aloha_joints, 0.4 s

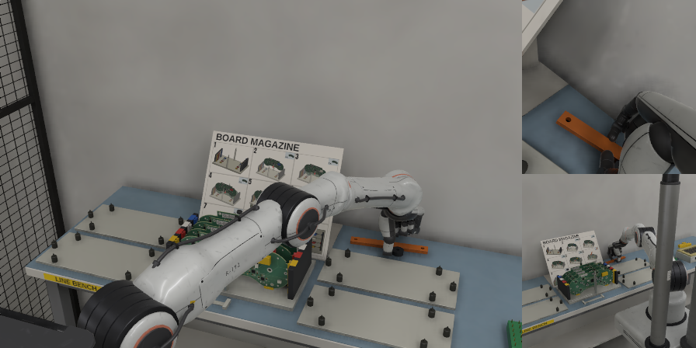R joints 24 77 35 17 42 -55, 889 -274 -8, 3 0 -100, 100 5 3, 6, tips 25 47 154, 26 86 156, 9 62 90, -14 59 81, -31 59 73. Torso joints 556. Base. Camera -508 -430 920, 83 31 -45, 35 -94 -1
[0.413, 1.337, 0.604, 0.303, 0.735, -0.967, 0.04, 0.025, 0.047, 0.154, 0.026, 0.086, 0.156, 0.009, 0.062, 0.090, -0.014, 0.059, 0.081, -0.031, 0.059, 0.073, 0.556, 0.000, 0.000, 0.000]

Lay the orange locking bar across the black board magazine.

[0.407, 1.118, 0.803, 0.156, 0.772, -0.777, 0.00, 0.026, 0.059, 0.149, 0.028, 0.075, 0.151, 0.009, 0.064, 0.089, -0.015, 0.062, 0.079, -0.031, 0.060, 0.072, 0.557, 0.000, 0.000, 0.000]
